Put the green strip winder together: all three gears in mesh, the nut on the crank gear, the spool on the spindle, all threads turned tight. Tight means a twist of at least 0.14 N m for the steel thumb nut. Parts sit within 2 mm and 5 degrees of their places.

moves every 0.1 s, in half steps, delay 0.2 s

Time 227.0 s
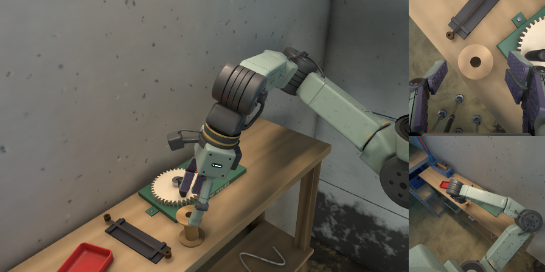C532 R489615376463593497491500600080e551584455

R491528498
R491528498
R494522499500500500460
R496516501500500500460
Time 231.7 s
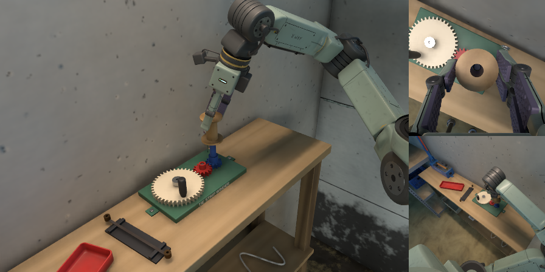C532 R500599430464593513535501594051e588581470

R500512500
R500510500
R500510500
R500512500
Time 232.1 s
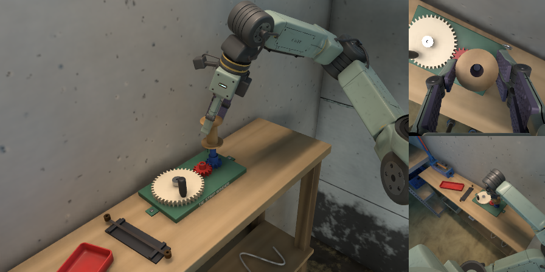C532 R500602430465593513535501594051e588583470

R500512500
R500512500
R502512500
R502512500
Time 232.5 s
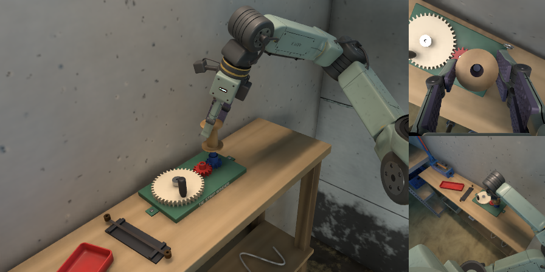C532 R500604430464593513535501594051e589584471

R500512500
R500512500
R500512500
R500510500
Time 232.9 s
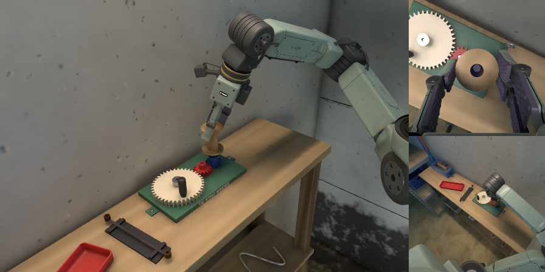C532 R500607430465593513535501594051e589585472

R500510500
R500512500
R500512500
R500510500
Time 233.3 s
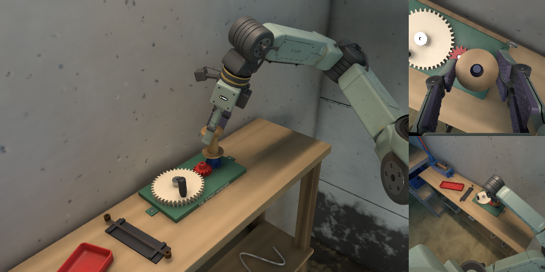C532 R500609430464593513535501594051e589586472

hold
R500502500
hold
hold
